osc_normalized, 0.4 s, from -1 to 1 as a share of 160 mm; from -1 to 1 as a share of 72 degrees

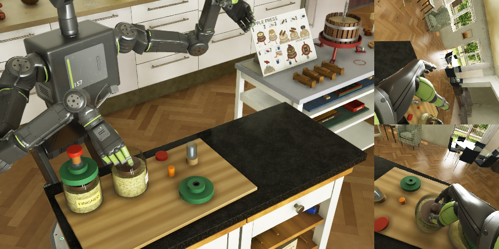R 508 -155 129, 10 37 -92, 97 -26 0, 21, tips 15 22 124, 16 72 126, 6 44 73, -10 40 65, -22 40 57. L 490 358 434, 50 -87 5, -80 -43 42, 96, tips 15 12 123, 21 -106 124, 4 -106 125, -13 -107 122, -28 -104 102. Base. Camera 1318 -705 888, -59 59 -56, 71 70 -2

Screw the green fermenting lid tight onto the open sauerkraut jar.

[0.010, 0.009, 0.146, 0.000, 0.000, 0.000, 0.13, -0.006, -0.113, 0.000, -0.007, 0.109, 0.000, 0.000, 0.000, 0.000, 0.000, 0.000, 0.006, -0.001, 0.000, 0.010, -0.059, -0.157, 0.001, 0.021, -0.012, -0.007, -1.00, 0.000, 0.000, 0.000, 0.000, 0.000, 0.000, 0.000, 0.000, 0.000, 0.000, 0.000, 0.000, 0.000, 0.000, 0.000, 0.000, 0.000, 0.000]
